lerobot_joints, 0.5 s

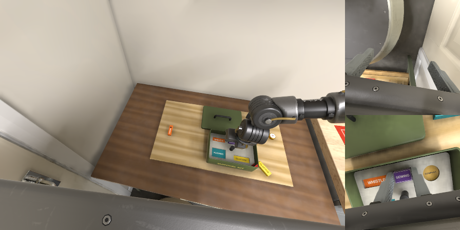R joints 79 33 -114 117 -66 -39 -4, 458 -230 881, 31 -3 -95, -8 -100 0, 35. L joints -11 3 -11 20 0 -4 0, 71 274 425, 9 0 -100, 21 98 2, 110. Torso joints 835. Camera 122 9 1520, 57 7 -82, 12 -99 0
{"right_j1.pos": 79.4, "right_j2.pos": 33.0, "right_j3.pos": -113.7, "right_j4.pos": 117.3, "right_j5.pos": -65.9, "right_j6.pos": -39.1, "right_j7.pos": -4.1, "right_grip.pos": 32, "left_j1.pos": -10.5, "left_j2.pos": 3.1, "left_j3.pos": -11.5, "left_j4.pos": 20.5, "left_j5.pos": -0.1, "left_j6.pos": -4.4, "left_j7.pos": -0.5, "left_grip.pos": 100, "t1.pos": 834.8}

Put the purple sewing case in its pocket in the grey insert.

{"right_j1.pos": 79.5, "right_j2.pos": 33.0, "right_j3.pos": -113.7, "right_j4.pos": 117.4, "right_j5.pos": -66.0, "right_j6.pos": -39.1, "right_j7.pos": -4.1, "right_grip.pos": 43, "left_j1.pos": -10.5, "left_j2.pos": 3.1, "left_j3.pos": -11.5, "left_j4.pos": 20.5, "left_j5.pos": -0.1, "left_j6.pos": -4.4, "left_j7.pos": -0.5, "left_grip.pos": 100, "t1.pos": 834.8}
